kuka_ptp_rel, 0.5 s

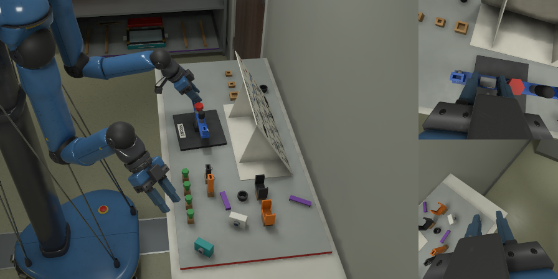R joints 41 -3 137 -1 -91 1, 391 -504 299, 50 -46 -73, -68 -73 0, 33. L joints -14 -2 109 -10 -74 18, 528 133 143, 56 3 -83, 6 -100 0, 41. Torso joints 750. Base. Camera 388 -1349 1348, 9 71 -70, 99 -12 0

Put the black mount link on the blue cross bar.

R: PTP_REL {A1 -13.81, A2 1.05, A3 -3.84, A4 -4.44, A5 -7.33, A6 0.88}
R: GRIP(42.2)
L: PTP_REL {A1 0.74, A2 -3.76, A3 11.79, A4 0.36, A5 -8.83, A6 -0.65}
